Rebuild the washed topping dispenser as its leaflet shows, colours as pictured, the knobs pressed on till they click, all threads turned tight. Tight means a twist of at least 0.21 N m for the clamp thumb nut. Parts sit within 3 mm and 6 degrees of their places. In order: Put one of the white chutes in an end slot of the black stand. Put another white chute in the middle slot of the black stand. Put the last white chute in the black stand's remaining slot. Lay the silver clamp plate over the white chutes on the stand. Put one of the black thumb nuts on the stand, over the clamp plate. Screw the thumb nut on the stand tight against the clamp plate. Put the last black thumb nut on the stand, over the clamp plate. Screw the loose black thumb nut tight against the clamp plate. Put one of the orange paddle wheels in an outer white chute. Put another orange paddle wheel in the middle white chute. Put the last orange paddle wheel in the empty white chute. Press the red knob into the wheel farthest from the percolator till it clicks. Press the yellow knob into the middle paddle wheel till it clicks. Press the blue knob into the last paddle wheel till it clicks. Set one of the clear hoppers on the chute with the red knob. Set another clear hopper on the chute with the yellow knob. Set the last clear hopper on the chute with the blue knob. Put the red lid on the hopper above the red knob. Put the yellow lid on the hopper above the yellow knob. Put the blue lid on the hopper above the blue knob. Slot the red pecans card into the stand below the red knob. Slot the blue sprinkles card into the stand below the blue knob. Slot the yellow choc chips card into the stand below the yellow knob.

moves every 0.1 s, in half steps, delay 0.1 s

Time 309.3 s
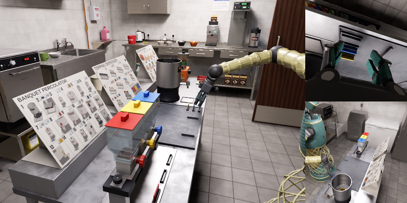C523 R580635575464593510471499404075e712560605

R505498518
R504500509
hold
hold
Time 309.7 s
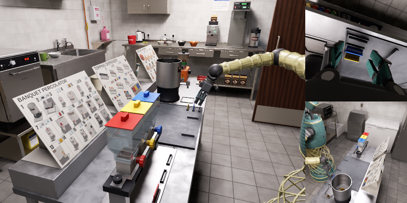C523 R581635579464593511471500404075e716564604

hold
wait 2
R499498498
hold
hold
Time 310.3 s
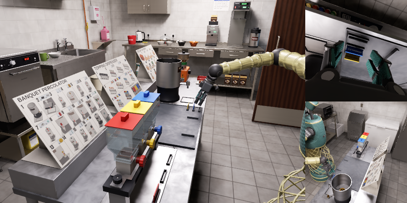C523 R581635579464593511470500404075e716564604

hold
R493514502
R488530505
R486536506
R486530505
